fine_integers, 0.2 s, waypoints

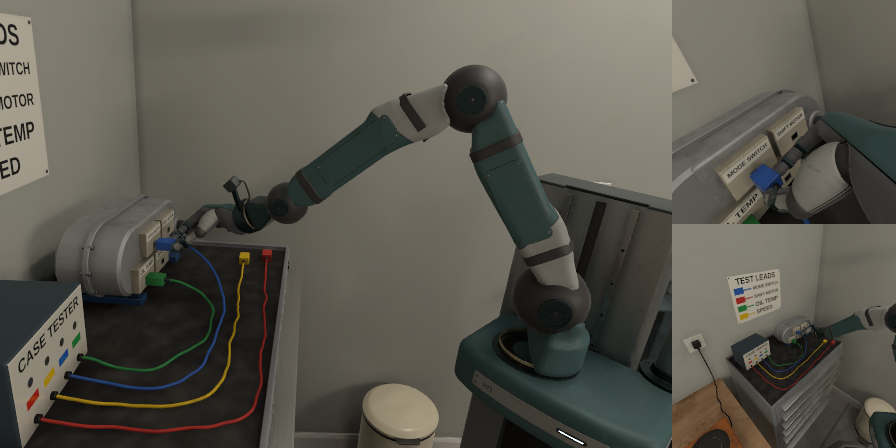R 420 -567 98, 79 -26 -55, -33 -94 -3, 8, tips 12 29 124, 16 59 125, 7 44 67. Base. Camera 785 216 448, -67 -66 -33, -72 69 9
41958,-56706,9823,26079,-4628,14185,751,1230,2923,12440,1573,5918,12474,678,4429,6701,0,0,0

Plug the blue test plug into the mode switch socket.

42027,-57147,9904,25786,-4545,14413,0,1636,3847,12219,1617,5636,12407,676,4428,6589,13,0,0
